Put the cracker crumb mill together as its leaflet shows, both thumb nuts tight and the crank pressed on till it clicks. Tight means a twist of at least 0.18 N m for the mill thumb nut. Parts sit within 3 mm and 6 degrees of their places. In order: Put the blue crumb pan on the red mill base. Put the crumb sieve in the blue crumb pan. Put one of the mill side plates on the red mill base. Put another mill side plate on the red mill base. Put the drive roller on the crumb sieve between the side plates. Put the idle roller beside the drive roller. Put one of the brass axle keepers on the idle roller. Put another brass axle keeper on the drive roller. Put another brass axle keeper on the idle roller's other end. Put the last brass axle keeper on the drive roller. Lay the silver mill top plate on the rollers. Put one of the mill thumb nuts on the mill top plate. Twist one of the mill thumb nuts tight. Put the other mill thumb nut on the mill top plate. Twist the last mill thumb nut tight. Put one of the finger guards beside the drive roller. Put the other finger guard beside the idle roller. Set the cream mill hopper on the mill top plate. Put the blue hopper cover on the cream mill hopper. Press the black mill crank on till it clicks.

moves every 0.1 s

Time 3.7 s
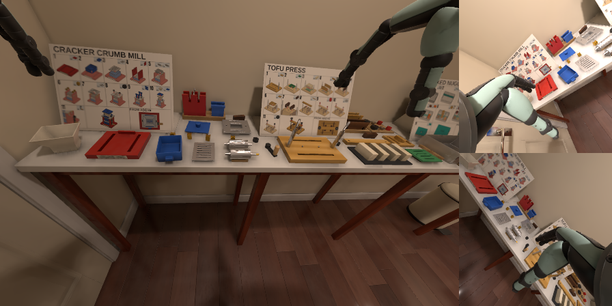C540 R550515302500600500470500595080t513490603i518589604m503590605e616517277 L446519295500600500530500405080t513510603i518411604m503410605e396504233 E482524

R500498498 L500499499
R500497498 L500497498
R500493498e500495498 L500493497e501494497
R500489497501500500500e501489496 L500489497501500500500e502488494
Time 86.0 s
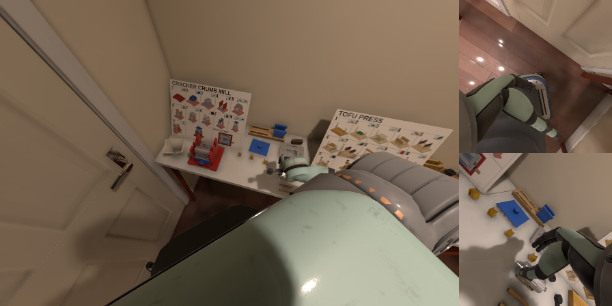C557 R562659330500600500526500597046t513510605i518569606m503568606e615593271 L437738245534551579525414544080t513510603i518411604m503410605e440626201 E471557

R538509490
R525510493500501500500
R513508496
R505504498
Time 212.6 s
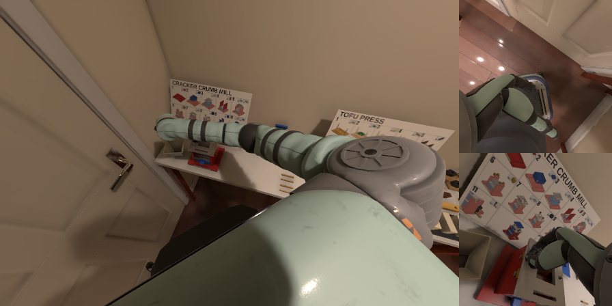C558 R460644361499600501550500586000t518537601i517544603m504554605e521594322 L438738244534551579525414545080t513510603i518411604m503410605e441626199 E471557

Rt497512495m500490497
Rt497511495
Rt496502499i501499499m500496498
Rt495487503i501511502m500504500
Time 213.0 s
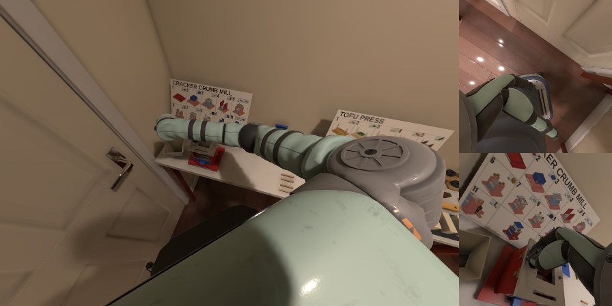C558 R460644361500600501550499586001t518536601i517545603m504555605e521594322 L438738244534551579525414545080t513510603i518411604m503410605e442626199 E471557

R504501495499499500500t495480504i501518502m499508500
Rt494477503m499508500
R504500496t492477502
R503499498499494500500t495488500
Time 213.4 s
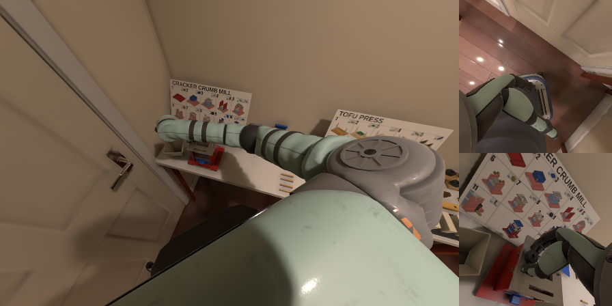C557 R460644361499600501549500587036t512514604i518562605m503563605e521594323 L437738245534551579525414544080t513510603i518411604m503410605e441626200 E471557

R501499500499479500500t499498500
R501499500499467500500t501503500e530493518
R502499499499461500500
R502499499499464500500t501503500
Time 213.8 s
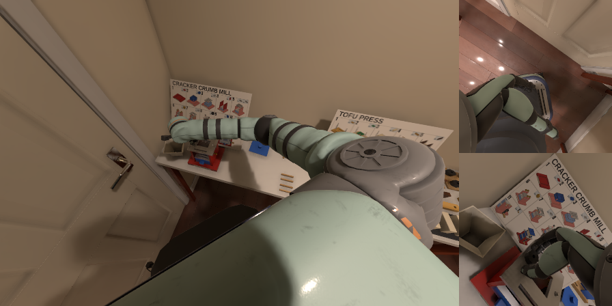C557 R460645360500600500501500600035t513515604i518563605m503563605e533592329 L437738245534551579525414544080t513510603i518411604m503410605e441626201 E471557

R502499498500480500500
R501498498500494500500
hold
hold
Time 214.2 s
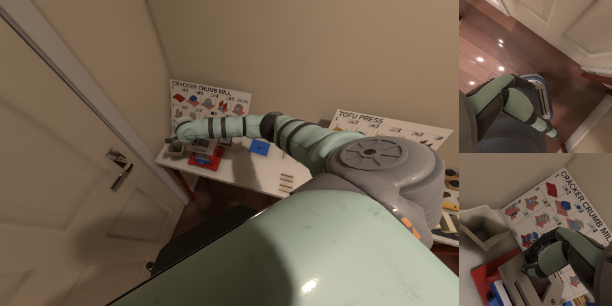C557 R460645360500600500490500600034t513516604i518563605m503563605e537591331 L437738245534551579525414544080t513510603i518411604m503410605e441626201 E471557

hold
hold
R502499500
hold
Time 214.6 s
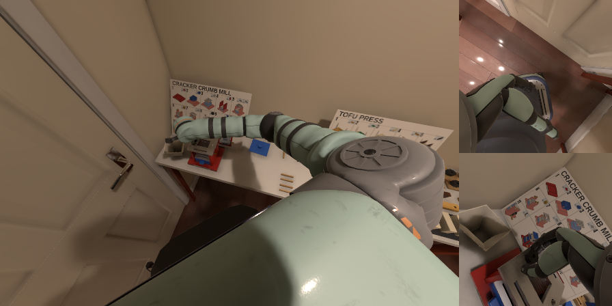C557 R460645360500600500490500600034t513516604i518563605m503563605e537591331 L437738245534551579525414544080t513510603i518411604m503410605e441626201 E471557

R501498500
hold
hold
R500499500i500498500m500499500
R500499501500501500500t500502500
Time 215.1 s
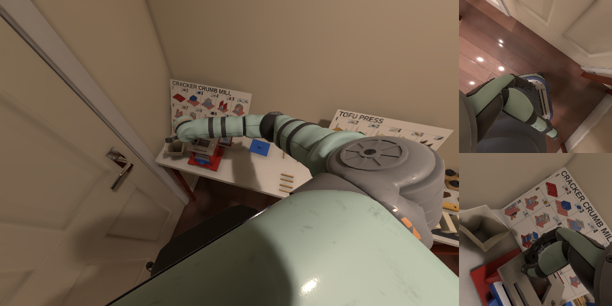C557 R460645361500600500491500600034t513516604i518562605m503563605e537591331 L437738245534551579525414544080t513510603i518411604m503410605e441626201 E471557

Rt501510498i500493498m501496499
Rt500504500i500496500m500495500
R501498499500499500500t500503500i500496500m500495500
Rt499497501i500498501m500496501
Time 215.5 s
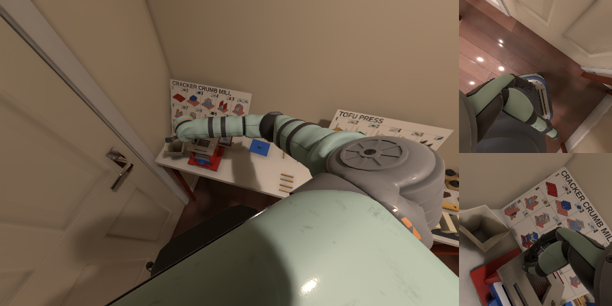C557 R460645361500600500490501600024t513520604i518557605m503558605e536591331 L437738245534551579525414544080t513510603i518411604m503410605e441626201 E471557

Ri500496500m500495500
Rt500497500i500495500m500495500
Ri500495500m500494500
Ri499500500m500495500
Ri500501500m500497500
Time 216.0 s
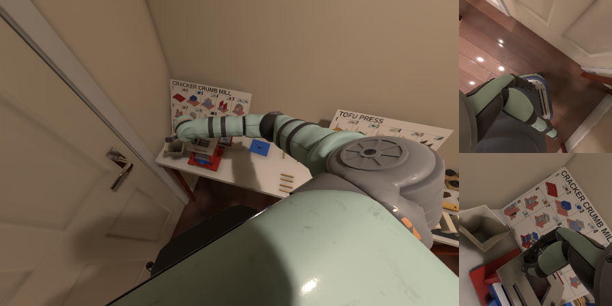C557 R460645361500600500490500600022t513517604i518553606m503552606e536591331 L437738245534551579525414545080t513510603i518411604m503410605e441626201 E471557

R501498498500502500500t500508499i500495498m500498499
R501498498500511500500t501516497i500489497m500496498
R500499499500521500500t502523493i499484494m501493496e482505492
R500499499500526500500t503522493i499484494m501492496
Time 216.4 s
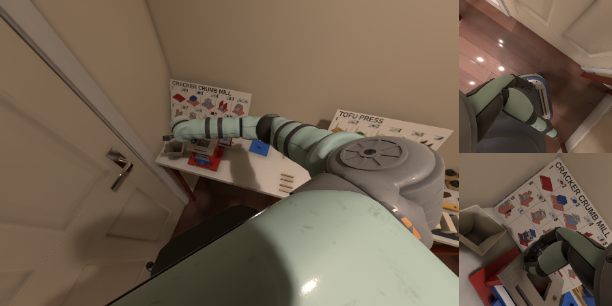C557 R460645361500600499507501600017t511521604i518552605m503551605e532592329 L437738245534551579525414544080t513510603i518411604m503410605e441626200 E471557

R500498499501528500500t505523492i499483494m501491496
R500498499501528500500
R501498499500526500500t509523492i498485494
R501498499500516500500t512523492m499489495
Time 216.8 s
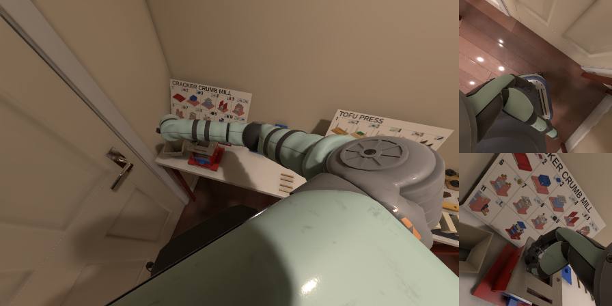C557 R460645361500600499546501589016t505522603i520549605m505552606e522594323 L437738245534551579525414545080t513510603i518411604m503410605e441626200 E471557

Rt514524492
hold
hold
R502499498500501500500t506512497i499493498m501494498
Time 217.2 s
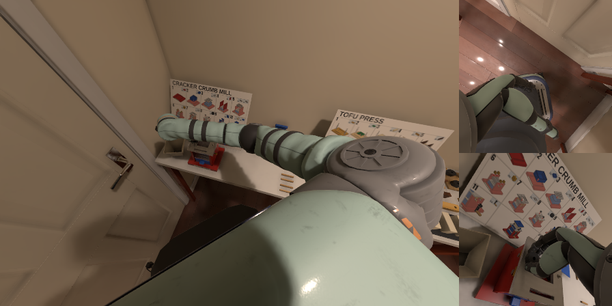C557 R460645361500600500550501587016t509522604i519549605m502553606e521594322 L438738245534551579525414545080t513510603i518411604m503410605e441626200 E471557

Rt499500500i500499500m501500500
Rt499499500i500501500m500501500
Rt499498500i500501500m500501500
Rt500498500i500502500m500502500
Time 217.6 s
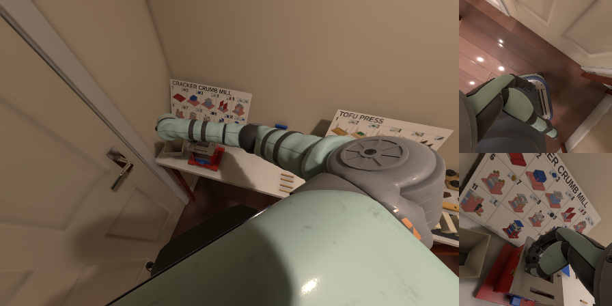C557 R460645361500600500550500586020t507520604i520551605m503555606e521594322 L437738245534551579525414544080t513510603i518411604m503410605e441626200 E471557

Rt500497500i500502500m500502500
Rt502493500i500511499m500509499
Rt504496500i500513499m500507499
Ri498511499
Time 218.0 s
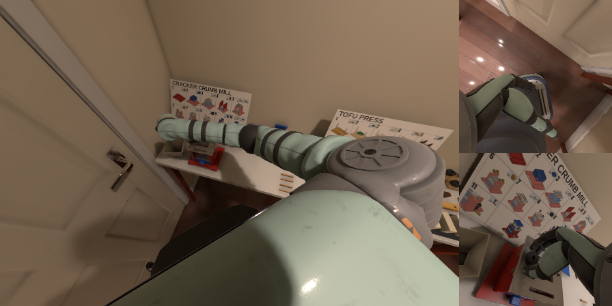C557 R460645361500600499550501586034t510515604i520562605m503562605e520594322 L437738245534551579525414544080t513510603i518411604m503410605e441626200 E471557

Rt503501501i498504501
Ri499499501
hold
hold
Rt501500500
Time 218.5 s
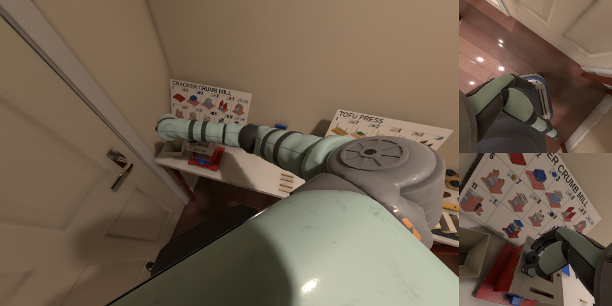C557 R460645361500600499550501586034t512516605i518562606m503563605e520594322 L437738245534551579525414544080t513510603i518411604m503410605e441626200 E471557

hold
R501495499
R501491499e502497503
R502486500t500499500i500501500m501501500e503496505
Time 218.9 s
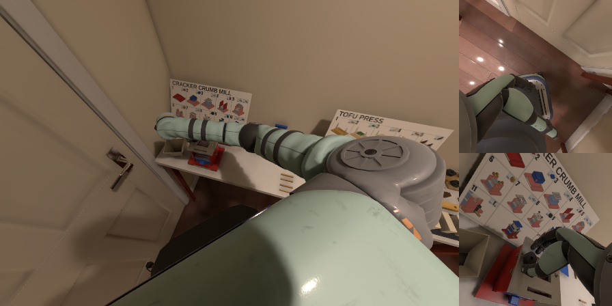C557 R460642361500600500550501586034t513516605i518562606m503563605e521593323 L437738245534551579525414544080t513510603i518411604m503410605e441626200 E471557

R504482500500499500500
R511480500500496500500
R522479501500492500500
R533479502500488500500
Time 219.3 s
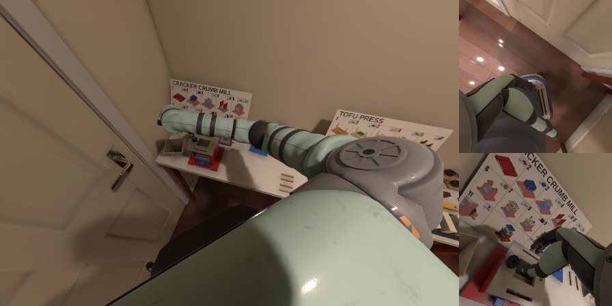C557 R467634362500600500542500591035t513515605i518563606m504564605e528594326 L437738245534551579525414544080t513510603i518411604m503410605e441626200 E471557

R541479502500486500500
R544478503500485500500e554496512
R544476503499484500500e555489511
R543475503499484499500e553486508
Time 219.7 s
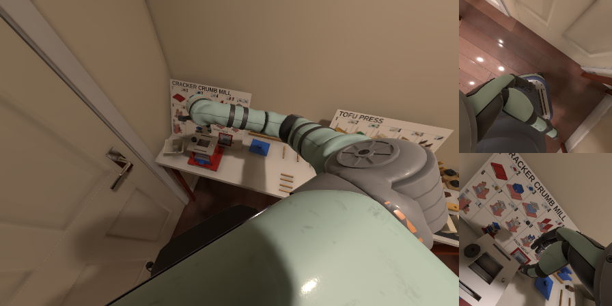C557 R483625363499600500523500597036t513515605i518563606m504564605e551593331 L437738245534551579525414544080t513510603i518411604m503410605e441626201 E471557

R541474503500485499500
R537475502500486499500
R530478501499488499500
R523483501499491499500
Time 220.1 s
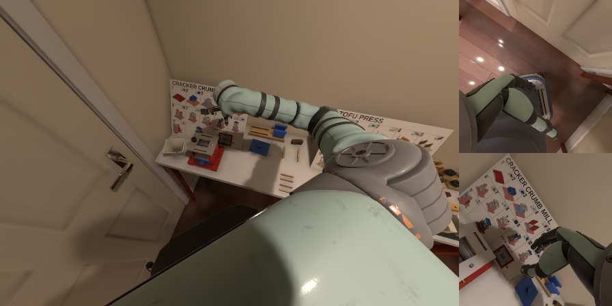C557 R500614365500600500500500600036t513515605i518563606m504564605e571586332 L437738245534551579525414544080t513510603i518411604m503410605e440626200 E471557

R514489501499495500500
R507494500500497500500
R502496500
hold
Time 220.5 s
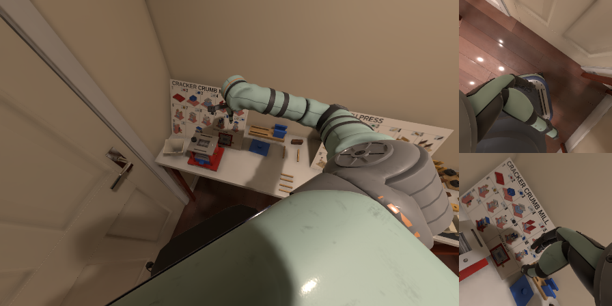C557 R503612365500600500495500600036t513515605i518563606m504564605e577584331 L437738245534551579525414544080t513510603i518411604m503410605e440626200 E471557

hold
R500499499
hold
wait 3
B499498499
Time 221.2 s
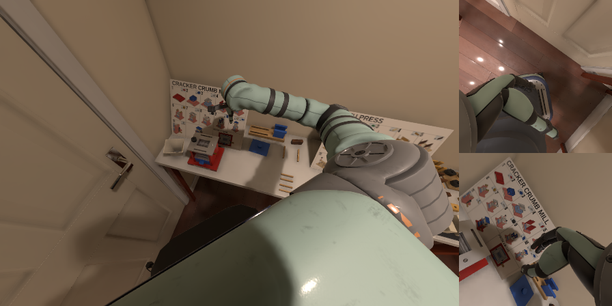C557 R503612365500600500496500600036t513515605i518563606m504564605e577584331 L437738245534551579525414544080t513510603i518411604m503410605e440626200 E471557

B494494498
R501499499 B488489496
R504498497 B482483493
B476478490
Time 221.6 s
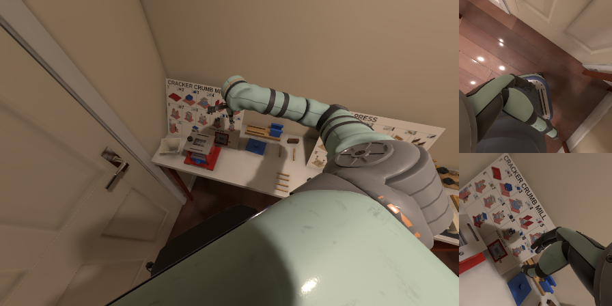C558 R504613364500600500496500600036t513515605i518563606m504564605e581584329 L439739244534551579525414545080t513510603i518411604m503410605e444626199 E471557

B471473488
B466468486
B461463484
B457460483
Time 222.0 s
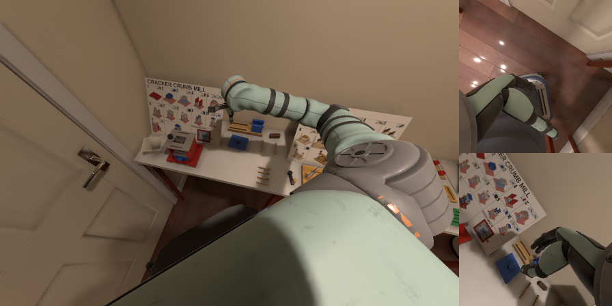C557 R503612364500600500496500600036t513515605i518563606m504564605e581584329 L438738245534551579525414544080t513510603i518411604m503410605e444626199 E471557

B454458482
B452456480
B451454480
B450453480
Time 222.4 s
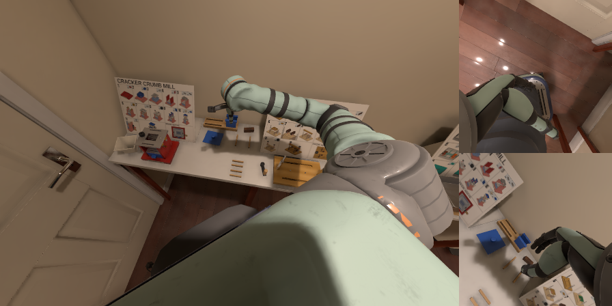C557 R503612365500600500496500600036t513515605i518563606m504564605e577584331 L437738245534551579525414544080t513510603i518411604m503410605e441626200 E471557

B450454480
B451455480
B453456481
B455458482
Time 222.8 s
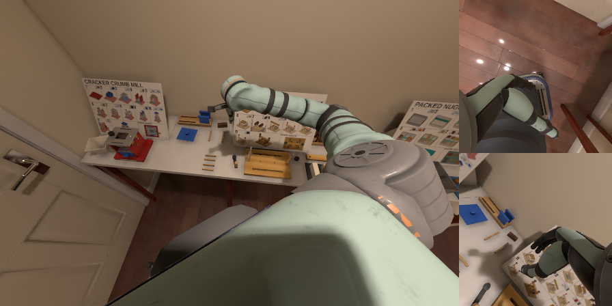C557 R502613365500600500496500600036t513515605i518563606m504564605e576584331 L437738245533551579525414544080t513510603i518411604m503410605e440626200 E471557

B458461483
B462465484
B467469486
B472474489
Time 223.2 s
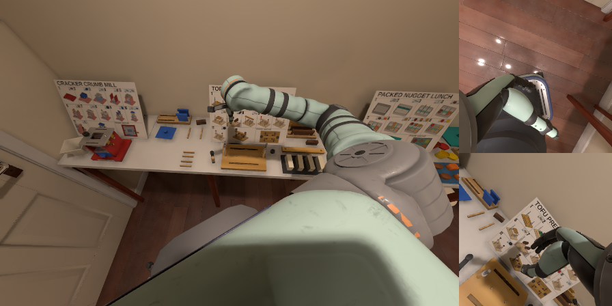C557 R502612365499600500496500600036t513515605i518563606m504564605e575584332 L436738245533551579525414544080t513510603i518411604m503410605e439626201 E471557

B477479491
B483484493
B490490496
hold
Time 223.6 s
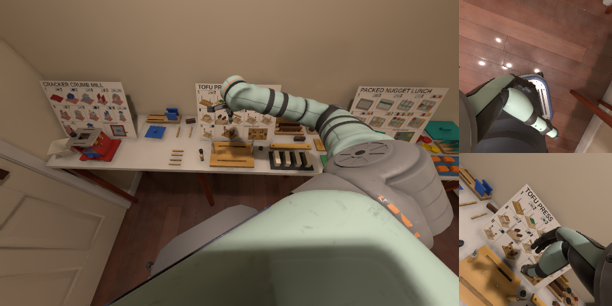C557 R502612365499600500496500600036t513515605i518563606m504564605e574584332 L436738245533551579525414544080t513510603i518411604m503410605e439626201 E471557

hold
hold
hold
hold
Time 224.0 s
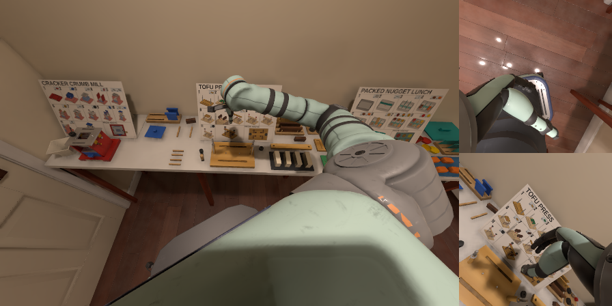C557 R503613365500600500496500600036t513515605i518563606m504564605e577584331 L437738245534551579525414545080t513510603i518411604m503410605e441626200 E471557

hold
hold
hold
hold
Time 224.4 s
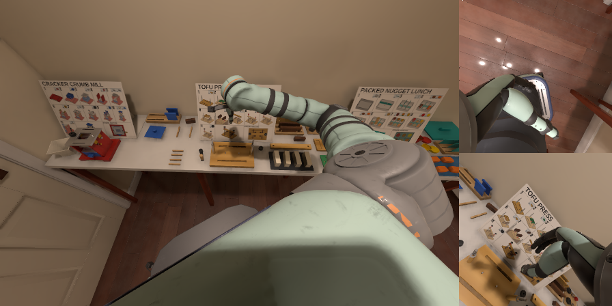C557 R503612365500600500496500600036t513515605i518563606m504564605e576584331 L437738245534551579525414544080t513510603i518411604m503410605e440626201 E471557

hold
R503499501500499500500
R508500502500497500500
R514508504500495500500
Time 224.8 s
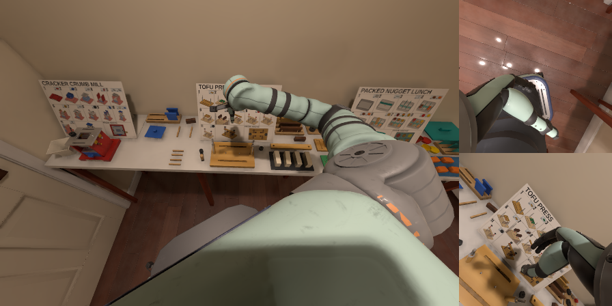C557 R504613366500600500494500600036t513515605i518563606m504564605e579583330 L437738245534551579525414544080t513510603i518411604m503410605e441626200 E471557

R520517507500493500500
R526525510500492500500
R529530511501491500500
R530533511501490500500
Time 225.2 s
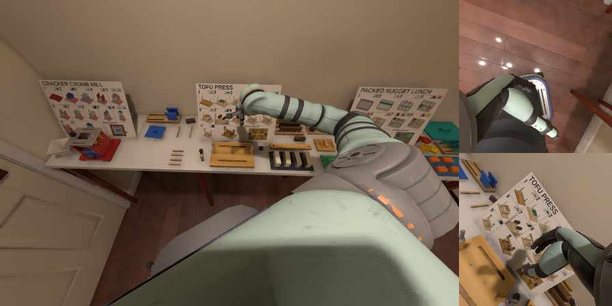C557 R515624370500600500482500598036t513515605i518563606m504564605e590584324 L437738245534551579525414544080t513510603i518411604m503410605e440626200 E471557

R531533510500489500500
R531534509500489500500
R531534507500489501500
R530534504500488501500
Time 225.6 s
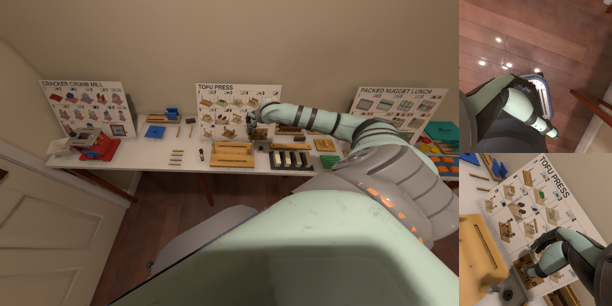C557 R529640375500600500465500594036t513515605i518563606m504564605e600583316 L437738245534551579525414544080t513510603i518411604m503410605e440626200 E471557

R530535502501488500500
R527536497501487500500
R522536492500487500500
R514533490500490500500
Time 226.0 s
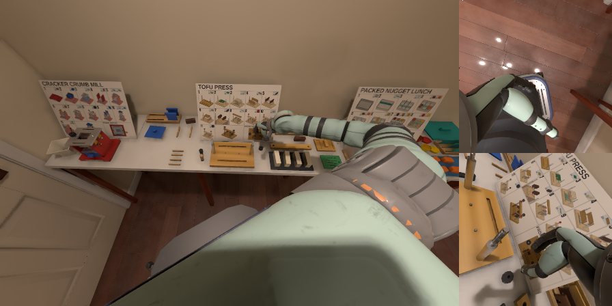C557 R540654374500600500449500586036t513515605i518563606m504564605e604582311 L437738245534551579525414544080t513510603i518411604m503410605e440626200 E471557

R507529490500494500500
R502521493500497500500
R499512496
R499505498
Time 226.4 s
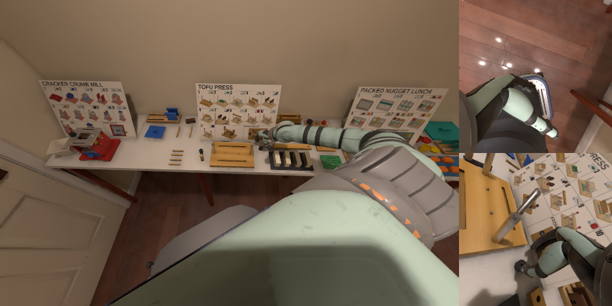C557 R543667371500600500442500582036t513515605i518563606m504564605e603586310 L437738245534551579525414544080t513510603i518411604m503410605e440626200 E471557

hold
hold
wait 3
R498498500
hold
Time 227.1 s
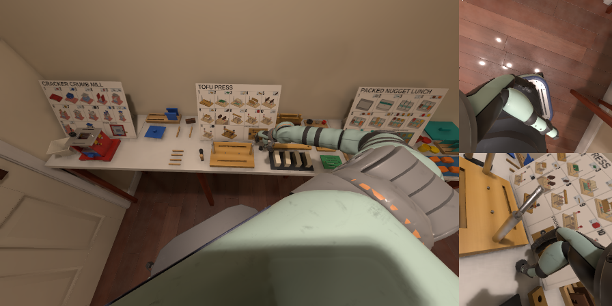C557 R543667371500600500442500582036t513515605i518563606m504564605e603586310 L437738245534551579525414544080t513510603i518411604m503410605e440626201 E471557

hold
hold
R501500499
R503503499500501500500
R505508500500502500500
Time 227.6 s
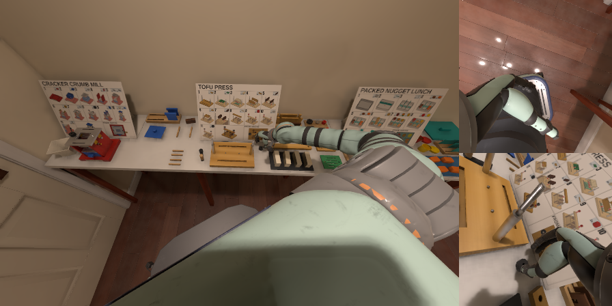C557 R543668371500600500443500582036t513515605i518563606m504564605e603587309 L437738245534551579525414544080t513510603i518411604m503410605e440626200 E471557

R505512500500502500500
R503513499
R500513499
R499510500
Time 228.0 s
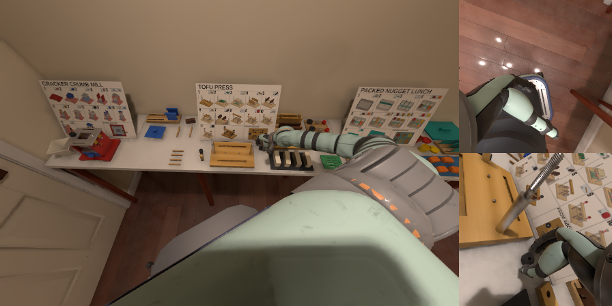C557 R545675371500600500444500583036t513515605i518563606m504564605e601590308 L437738245534551579525414544080t513510603i518411604m503410605e440626201 E471557

R499507500
R500503499
hold
hold
Rt500504500i500497500m500497500
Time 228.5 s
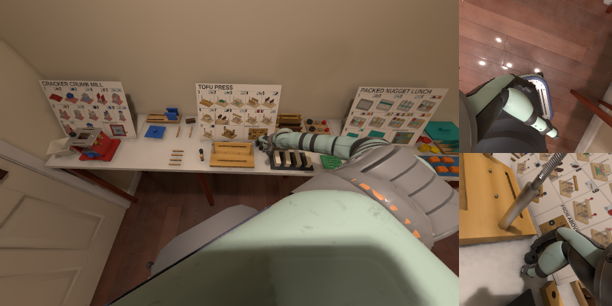C557 R545677371500600500444500583036t513515605i518563606m504564605e600592308 L437738245534551579525414544080t513510603i518411604m503410605e440626201 E471557

Rt500506500i500494500m500495500
hold
Rt500505500i500494500m500495500
Rt500505500i500494500m500495500
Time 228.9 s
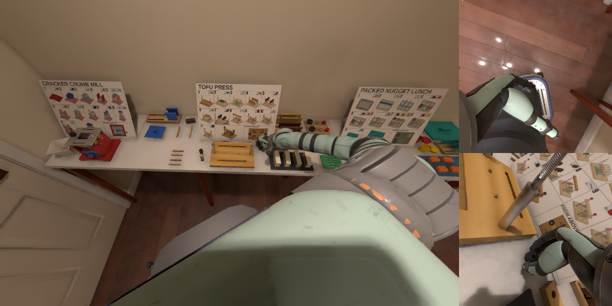C557 R545677371500600500444500583024t513521605i518557606m504559605e600592308 L437738245534551579525414544080t513510603i518411604m503410605e440626200 E471557

Rt500505500i500494500m500495500
Rt500500499i499499500m500495500
Rt500502499i499497499m500499500
Rt501509498i499494498m500499499
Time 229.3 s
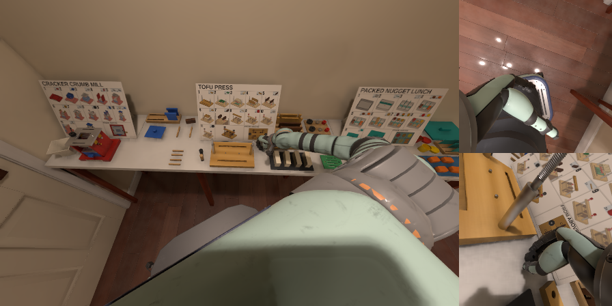C557 R545677371500600500444500583021t512521605i518555606m504554606e600592308 L437738245534551579525414544080t513510603i518411604m503410605e440626201 E471557

Rt501515496i500490497m500498498
Rt502517495i500490497m500496498
Ri500489497
Rm500495499
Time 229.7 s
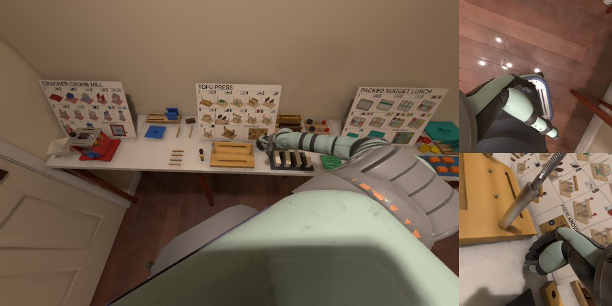C557 R545677371500600500444500583017t512524604i518554606m504555605e600592308 L437738245534551579525414544080t513510603i518411604m503410605e440626200 E471557

hold
Rt502515496m500494498
R499498500i498489496
R499493500t502516495i498488496
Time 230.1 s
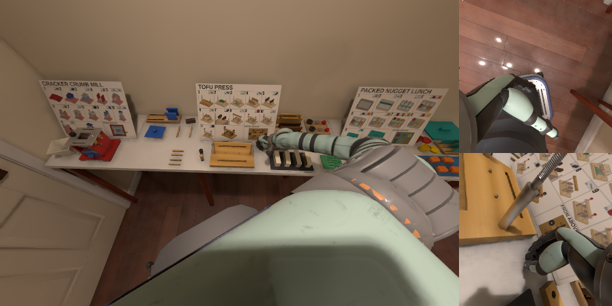C557 R545677371500600500444500583017t512524604i519553606m504555605e600592308 L437738245534551579525414544080t513510603i518411604m503410605e440626201 E471557

R499487499
R499483499
R499481499500499500500
R498481501500495500500
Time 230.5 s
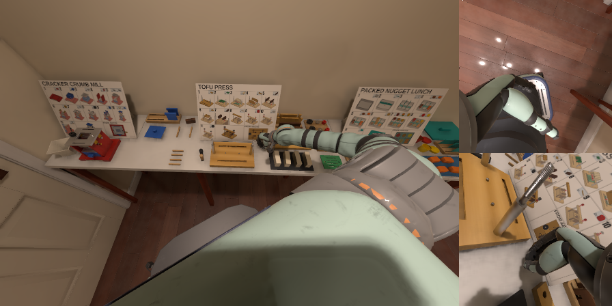C557 R545670371500600500444500583017t512524604i518553606m504554605e603588309 L437738245534551579525414544080t513510603i518411604m503410605e440626201 E471557

R495483503500489500500
R492485503500485500500
R491486503500483500500
R490486503500482500500
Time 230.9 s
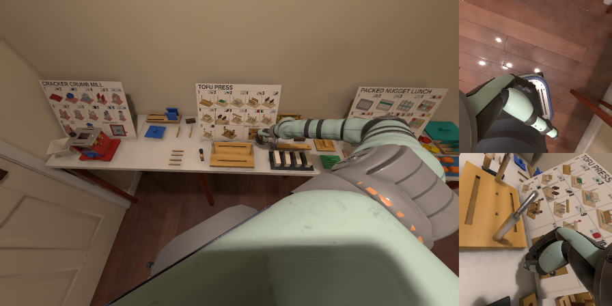C557 R542664372500600500428500569017t512524604i518553606m503554605e602578316 L437738245534551579525414544080t513510603i518411604m503410605e440626200 E471557

R491486503499482500500
R491486503499483500500e491481516
R490485502500483500500e495494507
R489484501500482500500e497502502
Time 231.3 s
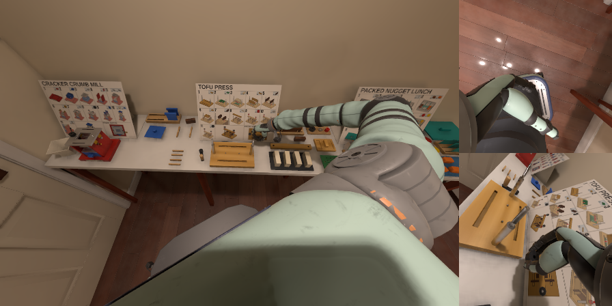C557 R538659374500600500412500548017t512524604i518553606m503554605e599570323 L437738245534551579525414545080t513510603i518411604m503410605e440626200 E471557

R488484499500481501500
R488484498500481501500
R488484498500482500500
R489483498500483500500
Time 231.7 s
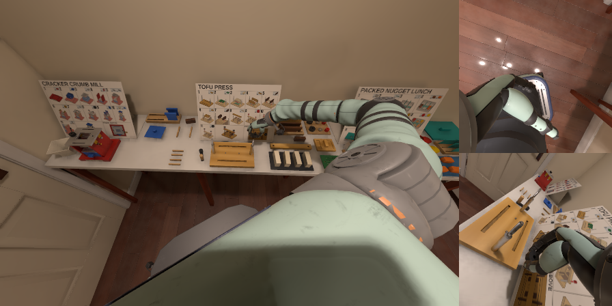C557 R533652373500600500402500521017t512524604i518553606m503554605e597572324 L437738245534551579525414544080t513510603i518411604m503410605e440626200 E471557

R488482497500483500500
R488483496500482500500
R488482496499482500500
R489482494499482499500
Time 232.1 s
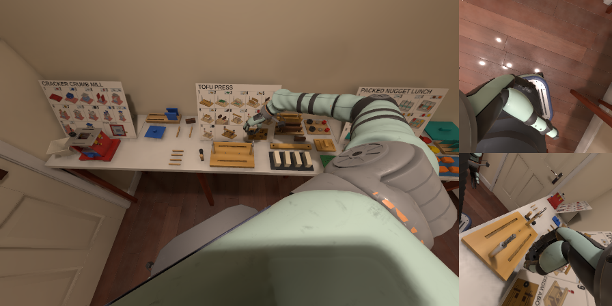C557 R528645372499600500400499493017t512524604i518553606m503554605e594571326 L437738245534551579525414544080t513510603i518411604m503410605e440626200 E471557

R489481493500483500500
R489481493500483500500
R489482492500482500500
R489483491500482500500
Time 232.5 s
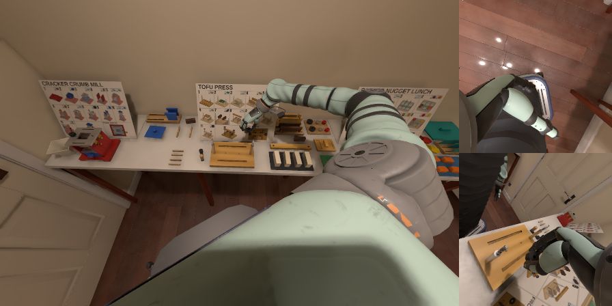C557 R524638370500600500405500470017t512524604i518553606m503554605e591570329 L437738245534551579525414544080t513510603i518411604m503410605e440626200 E471557

R490483490500482500500
R491484489499482499500
R492484489499483499500e490492508
R492485489500483500500
